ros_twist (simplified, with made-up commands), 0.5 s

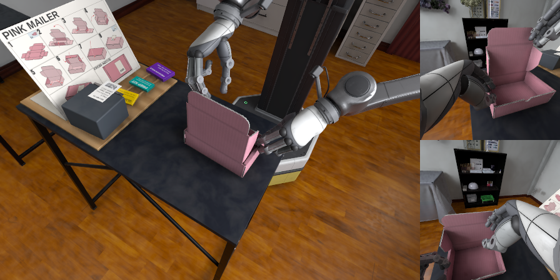R 651 -46 928, 27 41 -87, 85 -53 2, 30, tips 15 28 134, 26 74 135, 7 74 135, -11 43 71. L 622 91 811, 10 -59 -80, -99 2 -14, 11, tips 17 -40 132, 25 -68 136, 7 -68 135, -11 -44 70. Base. Camera 1060 160 1308, -57 -28 -78, -52 85 7

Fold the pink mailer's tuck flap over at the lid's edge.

right_twist: {linear: {x: 0.094, y: 0.055, z: 0.085}, angular: {x: -0.39, y: -0.16, z: 0.79}}
right_gripper: {position: 0.031}
right_thumb: {thumb_x: 0.000, thumb_y: 0.000, thumb_z: 0.000}
right_index: {index_x: 0.000, index_y: 0.000, index_z: 0.000}
right_middle: {middle_x: 0.000, middle_y: 0.000, middle_z: 0.000}
right_ring: {ring_x: 0.000, ring_y: 0.000, ring_z: 0.000}
left_twist: {linear: {x: 0.000, y: 0.000, z: 0.000}, angular: {x: 0.00, y: 0.00, z: 0.00}}
left_gripper: {position: 0.019}
left_thumb: {thumb_x: 0.000, thumb_y: 0.000, thumb_z: 0.000}
left_index: {index_x: 0.000, index_y: 0.000, index_z: 0.000}
left_middle: {middle_x: 0.000, middle_y: 0.000, middle_z: 0.000}
left_ring: {ring_x: 0.000, ring_y: 0.000, ring_z: 0.000}
cmd_vel: {linear: {x: 0.000, y: 0.000}, angular: {z: 0.000}}
